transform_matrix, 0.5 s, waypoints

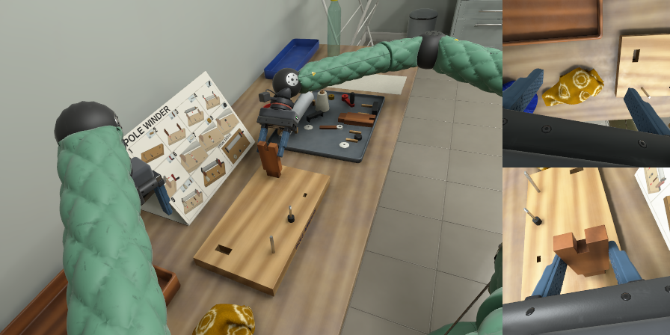R 759 133 124, -23 73 -64, 96 27 -4, 55. L 661 583 279, 0 0 -100, 0 -100 0, 110. Base. Camera 182 702 732, 59 -50 -63, -72 -68 -13
right matrix: -0.145 0.962 -0.231 0.759 0.629 0.270 0.729 0.133 0.764 -0.039 -0.644 0.124; gripper: 0.055
left matrix: 1.000 0.001 -0.002 0.661 0.001 -1.000 -0.001 0.583 -0.002 0.001 -1.000 0.279; gripper: 0.110
base: 0.000 0.000 0.000

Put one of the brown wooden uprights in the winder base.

right matrix: -0.154 0.963 -0.223 0.758 0.565 0.271 0.779 0.125 0.810 -0.006 -0.586 0.118; gripper: 0.045
left matrix: 1.000 0.001 -0.002 0.661 0.001 -1.000 -0.001 0.584 -0.002 0.001 -1.000 0.279
